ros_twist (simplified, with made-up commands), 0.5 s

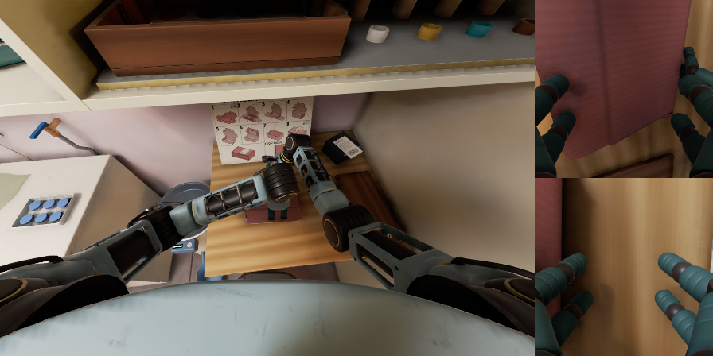R 547 -23 905, 6 36 -93, 99 13 11, 56, tips 18 -37 131, 19 36 131, -19 36 131, -19 -36 131. L 370 -28 1015, 24 1 -97, 97 3 24, 87, tips 19 52 131, 19 -52 130, -19 -52 131, -19 51 131. Base. Head 0 58. Camera 123 0 1557, 53 0 -85, 0 -100 0

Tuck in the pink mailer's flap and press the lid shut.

right_twist: {linear: {x: -0.014, y: 0.008, z: 0.001}, angular: {x: 0.00, y: 0.00, z: 0.06}}
right_gripper: {position: 0.057}
right_thumb: {thumb_x: 0.000, thumb_y: 0.000, thumb_z: 0.000}
right_index: {index_x: 0.000, index_y: 0.000, index_z: 0.000}
right_middle: {middle_x: 0.000, middle_y: 0.000, middle_z: 0.000}
right_ring: {ring_x: 0.000, ring_y: 0.000, ring_z: 0.000}
left_twist: {linear: {x: -0.027, y: -0.004, z: -0.113}, angular: {x: 0.00, y: 0.17, z: 0.08}}
left_gripper: {position: 0.087}
left_thumb: {thumb_x: 0.000, thumb_y: 0.000, thumb_z: 0.000}
left_index: {index_x: 0.000, index_y: 0.000, index_z: 0.000}
left_middle: {middle_x: 0.000, middle_y: 0.000, middle_z: 0.000}
left_ring: {ring_x: 0.000, ring_y: 0.000, ring_z: 0.000}
cmd_vel: {linear: {x: 0.000, y: 0.000}, angular: {z: 0.000}}
head: {pan: 0.00, tilt: 0.00}
